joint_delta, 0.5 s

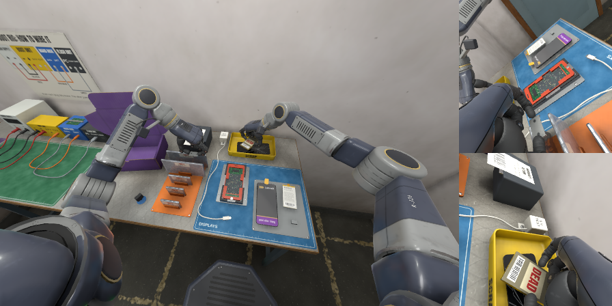R joints 15 81 -86 53 95 -54 -24, 641 -7 54, -1 0 -100, 55 83 0, 27, tips 17 19 107, 16 76 108, 6 45 63, -10 43 56, -22 42 51. L joints 47 64 -53 85 91 -103 -56, 470 199 125, 0 0 -100, 0 100 0, 17, tips 17 -25 107, 18 -68 109, 6 -45 62, -10 -43 56, -22 -42 51. Torso joints 514. Base. Camera 113 13 554, 66 10 -74, 15 -99 0

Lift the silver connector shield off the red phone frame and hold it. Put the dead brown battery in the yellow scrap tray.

R476453508434488532454484t500506498i501493498m500500500r500500500l501499500 L500499500502500500502485t500494497i501508497m500500500r500500500l500500500 B500500500
